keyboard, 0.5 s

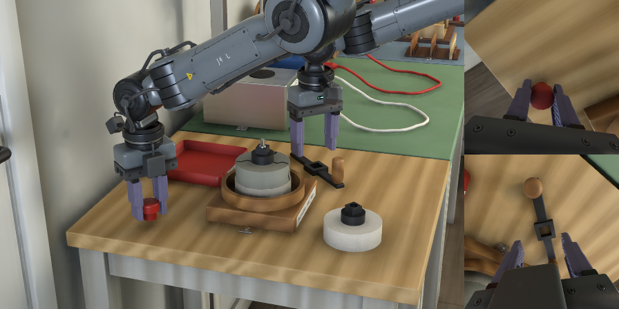R 144 589 1387, 0 100 0, 92 0 40, 62. L -159 614 1185, 0 100 0, 87 0 50, 33. Base. Camera 647, -1 40 92, 100 3 0

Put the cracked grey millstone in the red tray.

R> a56 r89 s76 e12 L> x33
